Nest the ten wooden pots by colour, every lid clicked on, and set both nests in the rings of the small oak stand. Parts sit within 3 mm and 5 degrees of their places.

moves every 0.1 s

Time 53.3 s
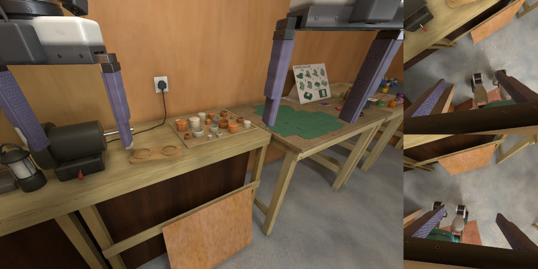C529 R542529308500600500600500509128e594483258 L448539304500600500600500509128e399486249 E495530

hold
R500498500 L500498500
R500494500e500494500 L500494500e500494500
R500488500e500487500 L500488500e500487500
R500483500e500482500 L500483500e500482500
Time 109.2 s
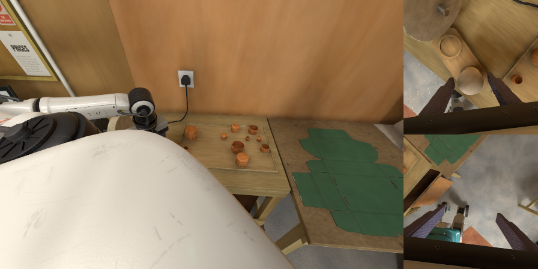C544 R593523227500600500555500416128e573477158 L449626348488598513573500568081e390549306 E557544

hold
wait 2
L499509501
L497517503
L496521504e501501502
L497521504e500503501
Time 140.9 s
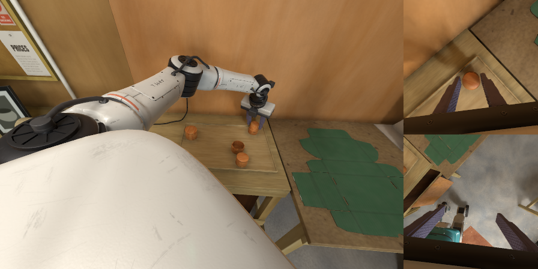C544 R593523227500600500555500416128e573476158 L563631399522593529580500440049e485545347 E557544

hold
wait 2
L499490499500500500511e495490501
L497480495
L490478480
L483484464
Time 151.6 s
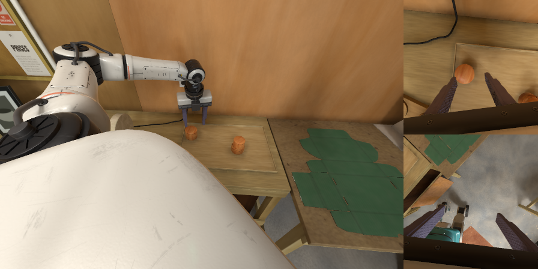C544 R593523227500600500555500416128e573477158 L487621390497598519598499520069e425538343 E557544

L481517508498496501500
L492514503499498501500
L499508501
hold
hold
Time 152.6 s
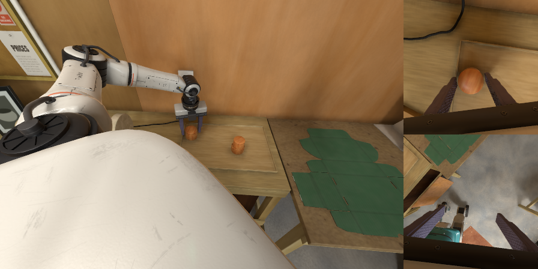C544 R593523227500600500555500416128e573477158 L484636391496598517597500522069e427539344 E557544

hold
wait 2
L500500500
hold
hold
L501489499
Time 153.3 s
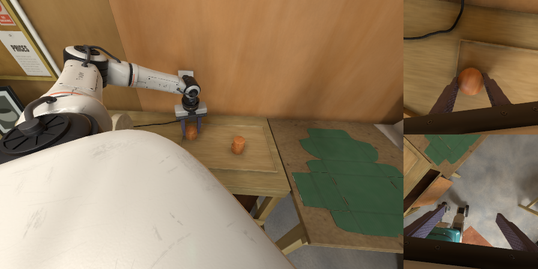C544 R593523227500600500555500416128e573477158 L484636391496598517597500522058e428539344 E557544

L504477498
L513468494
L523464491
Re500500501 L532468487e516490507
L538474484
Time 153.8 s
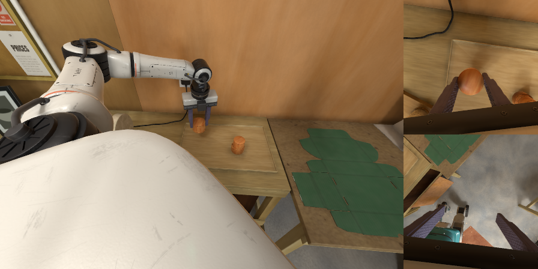C544 R593523227500600500555500416128e573476158 L496618386496598518597500522058e430536345 E557544

L542478483
L544484481
L545487481
L545490482
L546493481
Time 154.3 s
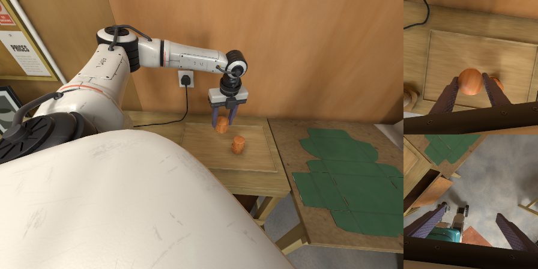C544 R593523227500600500555500416128e573476158 L521610376496598517597501522058e449531350 E557544

L545496481
L540500483e536492500
L532504487500500499500
L520507492
L509508497
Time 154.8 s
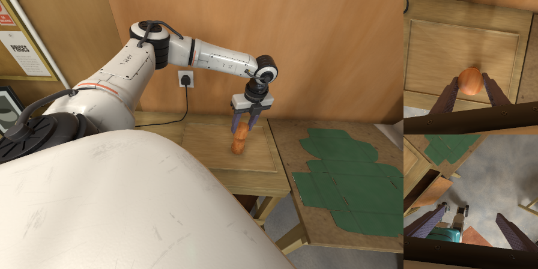C544 R593523227500600500555500416128e573476158 L537612369496598517597500523058e467528351 E557544

L502505499
hold
L500500500
hold
L500502500
L500510500
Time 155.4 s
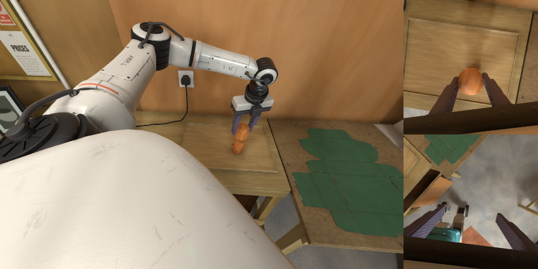C544 R593523227500600500555500416128e573476158 L538613369496598517597500522058e468529351 E557544

L501519500
L500521500
L500518500
L500518500
L500519500
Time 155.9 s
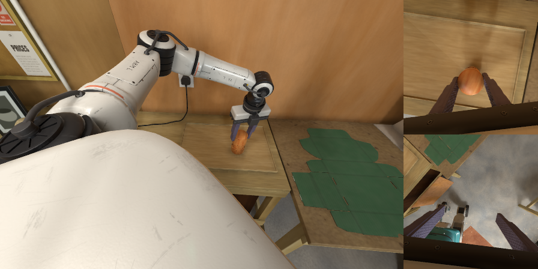C544 R593523227500600500555500416128e573477158 L538623369496598517597500523058e470533351 E557544

L500515500
L500509500
L500507500
L500507500
L500507500
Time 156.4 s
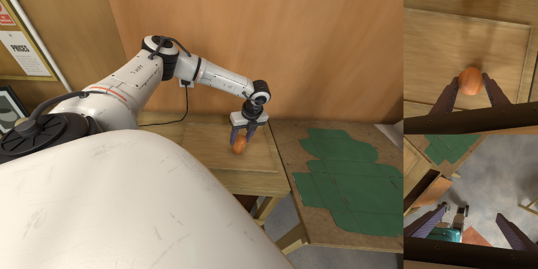C544 R593523227500600500555500416128e573477158 L538629369496598517597500522058e471536351 E557544

L500509501
L500510501500500500500
hold
hold
L499497500
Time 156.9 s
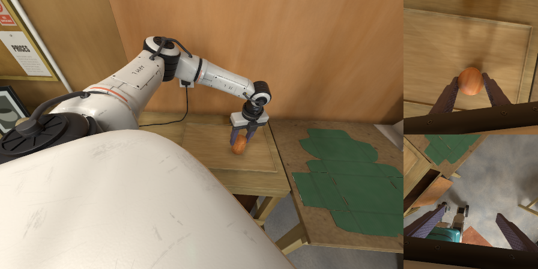C544 R593523227500600500555500416128e573477158 L538629369496598518597500523058e472536351 E557544

L498484500500499500500
L494466500500495500500
L486456498500491500500
L470462497500488500500e471485501
L457474496500487500500e459489499
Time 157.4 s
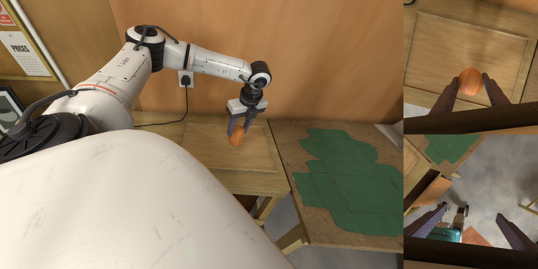C544 R593523227500600500555500416128e573477158 L531613368494598517594499534058e462530351 E557544

L450483496499487500500
L448487495499488501500
L448488495500488501500
L447491495500487501500
L446493495499487501500
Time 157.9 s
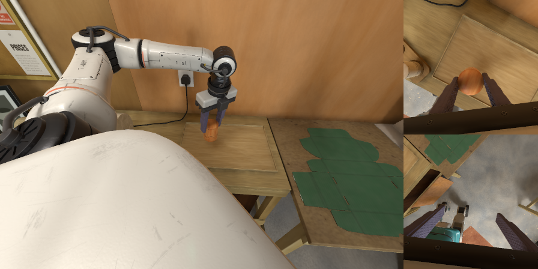C544 R593522227500600500555500417128e573476158 L503605365491598516583499556058e434532347 E557544

L446495495499487501500
L446496495500487501500
L447496495500487501500
L447497494500488501500
L446498494499488501500
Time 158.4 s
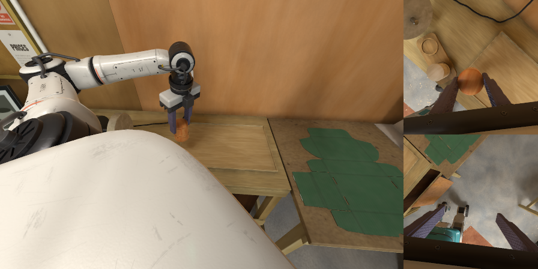C544 R593522227500600500555500416128e573476158 L473602362488598513567499574058e410543332 E557544

L446499494499487501500e467511465
L446500495500487501500e469500463
L447502495500487501500e471490462
L447503495500488501500e474486461
L447504495500488501500e477491460
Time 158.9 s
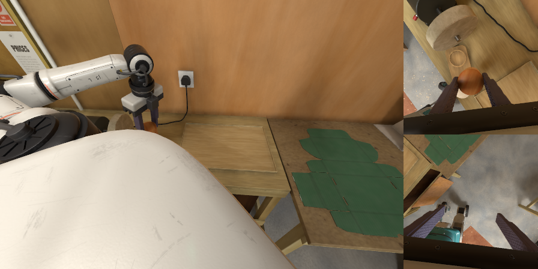C544 R593524227500600500555500416128e573477158 L444604359485598509548500588058e392544311 E557544

L450507495500488500500
L464516496500489500500
L480524498500491501500
L492523499500494501500
L498515500500496500500e501504501
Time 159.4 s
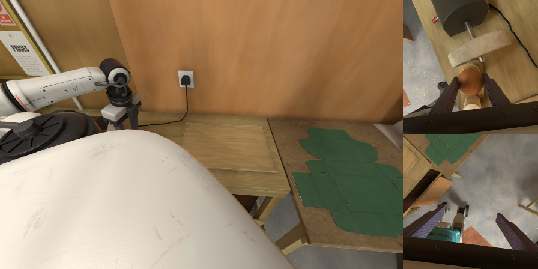C544 R593523227500600500555500416128e573477158 L427613357483598505531500595058e387543299 E557544

L500507500
hold
hold
hold
L499509499
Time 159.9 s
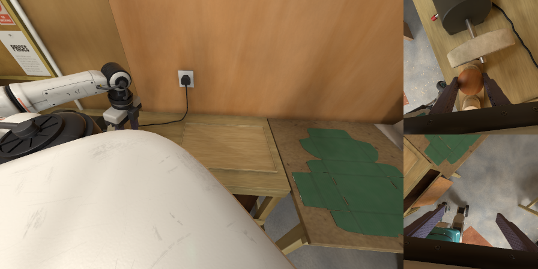C544 R593523227500600500555500416128e573476158 L427615358483598505529500596058e387544299 E557544

L498518499
L498521500
L500519500e501505501
L500514500
L500509500500500500510
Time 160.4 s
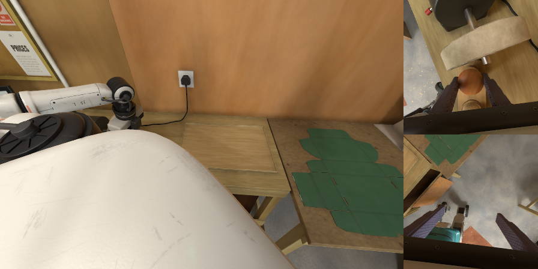C544 R593523227500600500555500416128e573476158 L426625357483598505529500596058e387545300 E557544

L500505500
hold
hold
hold
hold
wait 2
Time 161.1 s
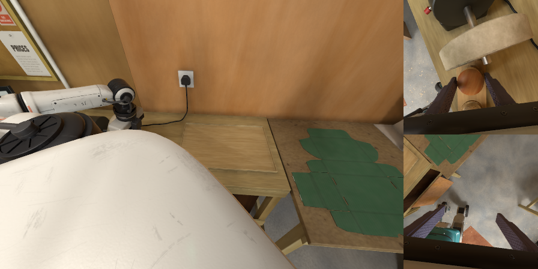C544 R593523227500600500555500416128e573477158 L426626357483598505529500596068e388545300 E557544

L500488500
L500475499500500500540
L502463495500500500540e497497493
L505456489500500500540e497498492
L509459478500500500540e497490491
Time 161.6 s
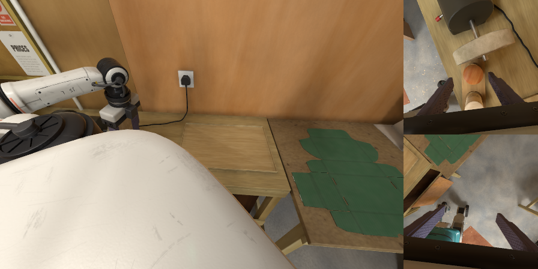C544 R593523227500600500555500416128e573477158 L428609354483598506529499596097e386543297 E557544

L512466468500500500540e495477487
Re499500500 L514476464500500500521e496474486
L513486466
L510493475
L506497484
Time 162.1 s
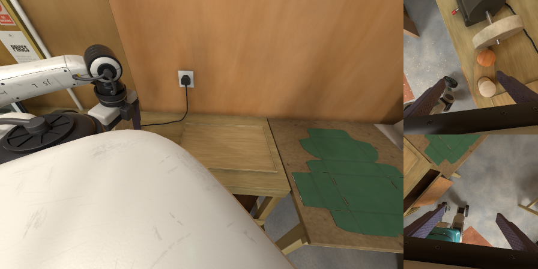C544 R593523227500600500555500416128e573476158 L434599338483598507529499596128e384535290 E557544

L503500492
L501500498499500500500
hold
hold
hold
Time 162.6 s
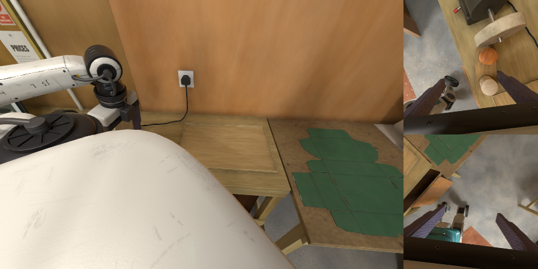C544 R593523227500600500555500416128e573476158 L434599336483598506529500596128e384534290 E557544

hold
hold
hold
hold
hold
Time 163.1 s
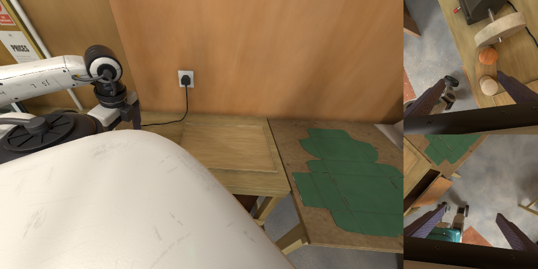C544 R593523227500600500555500416128e573476158 L435599336483598506529500596128e384534290 E557544

done
